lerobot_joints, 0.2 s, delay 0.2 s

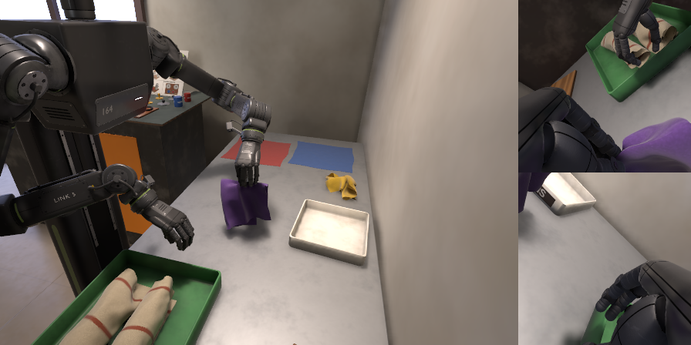R joints -27 25 -32 137 -26 -66 44, 308 -125 891, 14 0 -99, 99 0 14, 30, tips 12 18 104, 18 61 105, 4 61 105, -11 61 102, -23 63 91. L joints 42 42 -59 113 77 -63 -32, 413 61 970, 0 -4 -100, -5 100 -4, 0, tips 12 -27 105, 17 -39 104, 5 -40 106, -11 -38 102, -23 -40 92. Torso joints 830. Base. Camera 627 -608 1383, -21 85 -48, 97 26 3
{"right_j1.pos": -27.1, "right_j2.pos": 24.8, "right_j3.pos": -32.0, "right_j4.pos": 136.9, "right_j5.pos": -25.8, "right_j6.pos": -66.5, "right_j7.pos": 43.8, "right_grip.pos": 38, "right_thumb_x.pos": 12.4, "right_thumb_y.pos": 18.0, "right_thumb_z.pos": 104.3, "right_index_x.pos": 17.6, "right_index_y.pos": 61.1, "right_index_z.pos": 104.8, "right_middle_x.pos": 3.5, "right_middle_y.pos": 60.8, "right_middle_z.pos": 104.9, "right_ring_x.pos": -10.6, "right_ring_y.pos": 60.8, "right_ring_z.pos": 102.3, "right_little_x.pos": -22.8, "right_little_y.pos": 63.0, "right_little_z.pos": 91.3, "left_j1.pos": 42.4, "left_j2.pos": 42.5, "left_j3.pos": -59.2, "left_j4.pos": 112.6, "left_j5.pos": 76.8, "left_j6.pos": -63.5, "left_j7.pos": -31.8, "left_grip.pos": 0, "left_thumb_x.pos": 12.0, "left_thumb_y.pos": -26.9, "left_thumb_z.pos": 105.1, "left_index_x.pos": 16.6, "left_index_y.pos": -39.3, "left_index_z.pos": 104.5, "left_middle_x.pos": 4.9, "left_middle_y.pos": -39.6, "left_middle_z.pos": 105.9, "left_ring_x.pos": -10.7, "left_ring_y.pos": -38.4, "left_ring_z.pos": 102.4, "left_little_x.pos": -23.4, "left_little_y.pos": -40.3, "left_little_z.pos": 91.7, "t1.pos": 830.3, "forward.pos": 0.0, "left.pos": 0.0, "turn_left.pos": 0.0}

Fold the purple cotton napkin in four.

{"right_j1.pos": -27.1, "right_j2.pos": 24.8, "right_j3.pos": -32.0, "right_j4.pos": 136.9, "right_j5.pos": -25.8, "right_j6.pos": -66.5, "right_j7.pos": 43.8, "right_grip.pos": 38, "right_thumb_x.pos": 12.4, "right_thumb_y.pos": 18.0, "right_thumb_z.pos": 104.3, "right_index_x.pos": 17.7, "right_index_y.pos": 61.2, "right_index_z.pos": 104.8, "right_middle_x.pos": 3.5, "right_middle_y.pos": 61.7, "right_middle_z.pos": 104.4, "right_ring_x.pos": -10.6, "right_ring_y.pos": 60.9, "right_ring_z.pos": 102.3, "right_little_x.pos": -22.8, "right_little_y.pos": 63.0, "right_little_z.pos": 91.3, "left_j1.pos": 37.8, "left_j2.pos": 44.3, "left_j3.pos": -57.5, "left_j4.pos": 110.2, "left_j5.pos": 81.2, "left_j6.pos": -57.5, "left_j7.pos": -39.8, "left_grip.pos": 0, "left_thumb_x.pos": 15.7, "left_thumb_y.pos": -54.6, "left_thumb_z.pos": 93.2, "left_index_x.pos": 16.3, "left_index_y.pos": -26.4, "left_index_z.pos": 98.6, "left_middle_x.pos": 4.5, "left_middle_y.pos": -31.7, "left_middle_z.pos": 101.5, "left_ring_x.pos": -10.6, "left_ring_y.pos": -38.0, "left_ring_z.pos": 102.2, "left_little_x.pos": -23.3, "left_little_y.pos": -41.0, "left_little_z.pos": 91.7, "t1.pos": 830.3, "forward.pos": -0.1, "left.pos": 0.0, "turn_left.pos": 0.0}
